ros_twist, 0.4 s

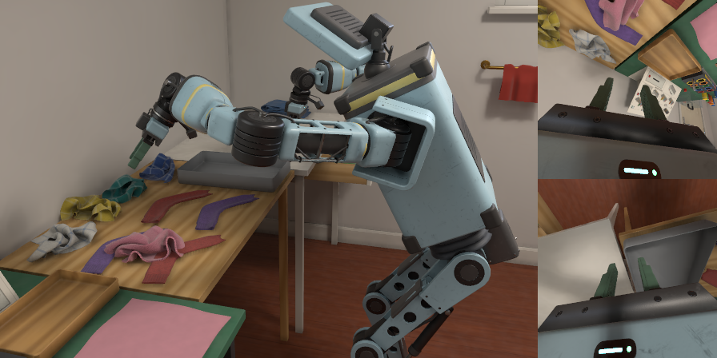R 458 -392 935, 17 0 -99, 1 100 0, 37. L 664 370 1067, 54 29 -79, -46 89 1, 48. Base. Camera -32 1466 1489, 28 -89 -36, -96 -30 -2

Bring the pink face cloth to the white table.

right_twist: {linear: {x: 0.000, y: 0.000, z: 0.000}, angular: {x: 0.00, y: 0.00, z: 0.00}}
right_gripper: {position: 0.037}
left_twist: {linear: {x: 0.000, y: 0.000, z: 0.000}, angular: {x: 0.00, y: 0.00, z: 0.00}}
left_gripper: {position: 0.048}
cmd_vel: {linear: {x: 0.011, y: 0.164}, angular: {z: 0.000}}
